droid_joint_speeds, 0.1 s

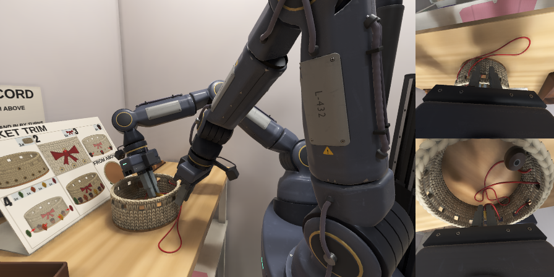R joints -15 58 14 57 -13 94 -134, 497 4 70, -41 10 -91, -23 -97 0, 7. L joints -42 20 -5 123 -46 33 58, 396 29 77, 41 -10 -90, 24 97 0, 19. Torso joints 402. Base. Camera 213 520 347, 22 -95 -20, -97 -23 1

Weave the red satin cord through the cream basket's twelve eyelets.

[-0.01, -0.11, 0.02, 0.24, 0.02, -0.12, 0.08, 1.00, 0.01, 0.04, -0.01, -0.03, -0.01, -0.02, 0.00, 0.83, 0.000, 0.000, 0.000, 0.00]
